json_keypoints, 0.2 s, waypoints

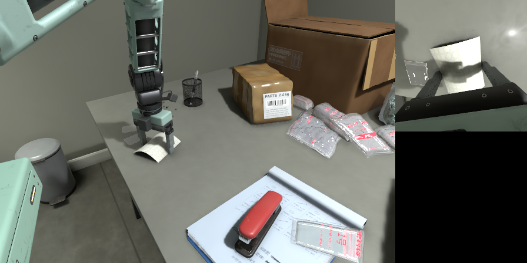R 520 304 12, 0 0 -100, 61 -79 0, 96. Camera 413 -332 443, 31 79 -52, 92 -39 -5
{"arm": {"points": [520.2, 304.5, 132.0, 485.0, 350.5, 12.0, 555.3, 258.5, 12.0]}}

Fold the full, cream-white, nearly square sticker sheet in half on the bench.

{"arm": {"points": [518.7, 305.2, 129.4, 486.6, 347.3, 9.4, 550.8, 263.2, 9.3]}}
